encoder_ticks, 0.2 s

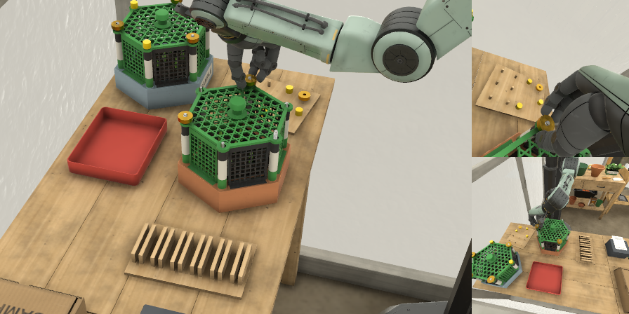R joints 56 30 66 -37 -109 104, 282 -527 187, -2 0 -100, -98 -19 2, 25, tips 21 34 149, 31 78 150, 9 78 150, -13 52 68. Torso joints 834. Camera 1018 432 1038, -44 -60 -67, -82 57 3
2689,2394,2793,1631,812,3236,25,21,34,149,31,78,150,9,78,150,-13,52,68,834

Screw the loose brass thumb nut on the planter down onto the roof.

2686,2309,2936,1611,908,3023,32,21,29,149,31,83,150,9,83,150,-13,51,69,834
